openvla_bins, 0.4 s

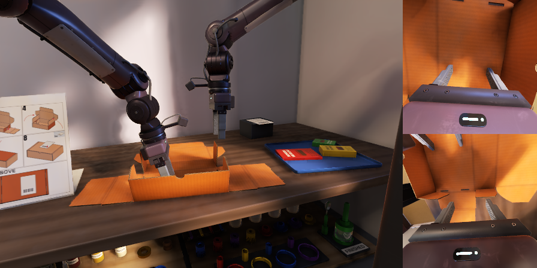R 54 -3 678, 1 99 16, -10 -16 98, 75. L -90 126 623, 29 92 27, 11 25 -96, 80. Base. Camera 293, -5 -97 -26

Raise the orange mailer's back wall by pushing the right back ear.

120 121 155 113 127 129 255 128 128 128 128 128 128 186 128 128 128
